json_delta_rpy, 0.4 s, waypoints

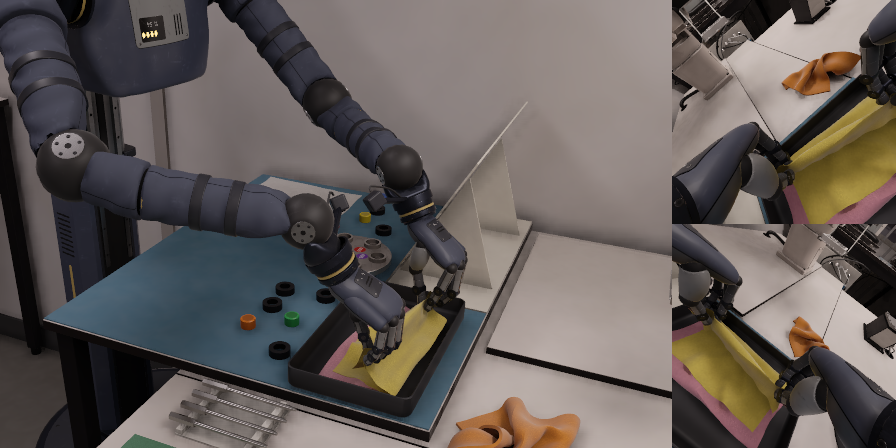R 654 -140 67, -13 10 -99, 94 33 -9, 0, tips 16 42 124, 21 56 125, 3 51 125, -12 48 121, -27 51 109. L 652 36 54, -10 -9 -99, -100 0 10, 0, tips 15 -36 123, 20 -49 125, 4 -48 124, -13 -47 122, -28 -49 109. Base. Camera 1119 -929 670, -51 76 -41, 82 57 2

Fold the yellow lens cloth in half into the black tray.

{"right": {"position": {"x": -8.4, "y": -1.2, "z": -5.5}, "rotation": {"roll": -0.4, "pitch": 1.0, "yaw": 0.0}, "thumb": {"thumb_x": 0.7, "thumb_y": 9.2, "thumb_z": -3.6}, "index": {"index_x": -0.6, "index_y": -4.3, "index_z": -1.8}, "middle": {"middle_x": 0.5, "middle_y": -3.3, "middle_z": -1.5}, "ring": {"ring_x": 0.0, "ring_y": -0.1, "ring_z": 0.0}, "little": {"little_x": 0.0, "little_y": -0.8, "little_z": -0.1}}, "left": {"position": {"x": -3.8, "y": -0.1, "z": -3.1}, "rotation": {"roll": -0.1, "pitch": 0.9, "yaw": 0.0}, "thumb": {"thumb_x": 1.6, "thumb_y": -8.9, "thumb_z": -2.8}, "index": {"index_x": -0.4, "index_y": 5.3, "index_z": -2.1}, "middle": {"middle_x": 0.1, "middle_y": 1.3, "middle_z": -0.7}, "ring": {"ring_x": 0.0, "ring_y": -0.7, "ring_z": -0.1}, "little": {"little_x": 0.1, "little_y": 0.0, "little_z": 0.0}}}
